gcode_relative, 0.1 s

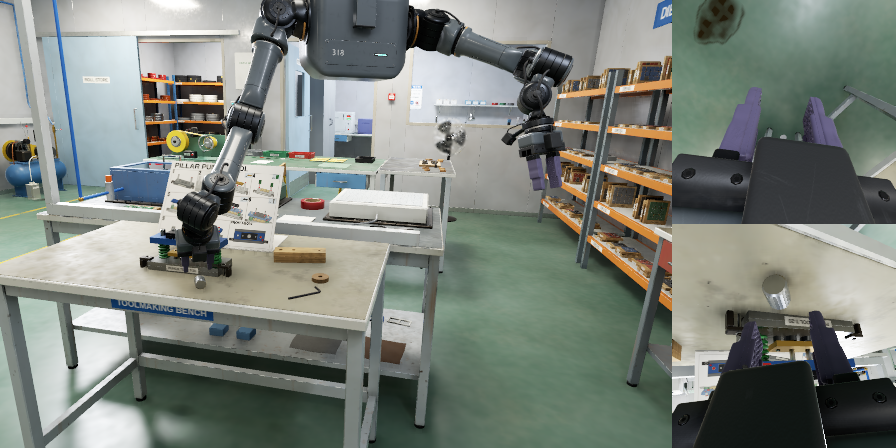R 337 -488 76, -60 -8 -80, 14 -99 0, 46. L 546 337 301, 29 11 -95, 11 -99 -8, 42. Base. Camera 1404 -406 463, -93 24 -26, 24 97 2

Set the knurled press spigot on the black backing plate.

T1 G91 G1 X-4.5 Y0.3 Z-11.6 A0.0 B0.1 C-0.9 S46.1
